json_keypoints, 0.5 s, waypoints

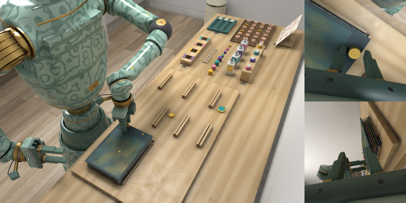R 278 -322 96, 90 43 -6, -3 -8 -100, 40. L 372 -79 71, 0 0 -100, -30 95 0, 37. Base. Camera 820 -576 813, -39 61 -69, 86 52 -3
{"right": {"points": [169.5, -373.9, 103.1, 278.4, -319.9, 126.1, 276.7, -324.5, 66.1]}, "left": {"points": [372.2, -79.6, 191.3, 363.5, -52.1, 71.4, 380.5, -106.5, 71.2]}, "base": [0.0, 0.0, 0.000]}

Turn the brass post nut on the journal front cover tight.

{"right": {"points": [169.6, -374.0, 103.1, 278.5, -320.0, 126.0, 276.8, -324.5, 66.0]}, "left": {"points": [372.6, -80.1, 191.5, 344.2, -76.5, 71.5, 400.8, -84.0, 71.5]}, "base": [-0.1, 0.0, 0.000]}
